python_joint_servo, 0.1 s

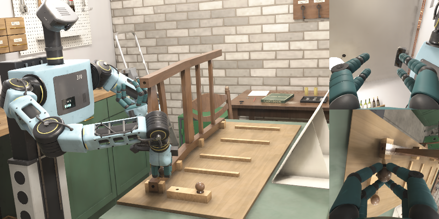R joints 65 29 -58 63 97 -94 -79, 539 -123 110, -24 52 -82, -23 79 57, 6, tips 19 -10 130, 19 12 130, -19 8 130, -19 -7 130. L joints 45 43 -87 111 -145 -107 -76, 286 131 339, -23 0 97, -97 0 -23, 58, tips 19 37 131, 19 -37 131, -19 -37 131, -19 36 131. Torso joints 710. Base. Camera 1145 -1268 599, -44 87 -22, 90 44 -7
right.servo_j([1.133, 0.506, -1.013, 1.092, 1.687, -1.637, -1.375])
right.gripper.move(0.006)
right.move_thumb(0.019, -0.010, 0.130)
right.move_index(0.019, 0.012, 0.130)
right.move_middle(-0.019, 0.008, 0.130)
right.move_ring(-0.019, -0.007, 0.130)
left.servo_j([0.787, 0.751, -1.526, 1.941, -2.529, -1.871, -1.329])
left.gripper.move(0.058)
left.move_thumb(0.019, 0.037, 0.131)
left.move_index(0.019, -0.037, 0.131)
left.move_middle(-0.019, -0.037, 0.131)
left.move_ring(-0.019, 0.036, 0.131)
torso.move(0.710)
base.move(0.000, 0.000, 0.000)

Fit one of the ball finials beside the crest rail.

right.servo_j([1.098, 0.513, -0.986, 1.044, 1.753, -1.660, -1.151])
right.gripper.move(0.000)
right.move_thumb(0.018, -0.002, 0.127)
right.move_index(0.019, -0.003, 0.123)
right.move_middle(-0.018, -0.003, 0.125)
right.move_ring(-0.018, 0.004, 0.125)
left.move_thumb(0.019, 0.038, 0.130)
left.move_ring(-0.019, 0.037, 0.131)
